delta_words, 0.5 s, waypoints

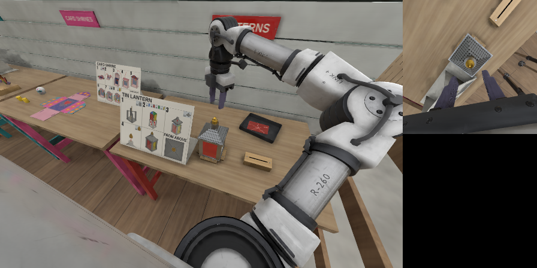R 61 290 465, 0 100 1, 53 1 -85, 48. Base. Camera 1406, 0 71 70, 100 0 0

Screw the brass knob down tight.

R up 19 tipaway 0 B500500500
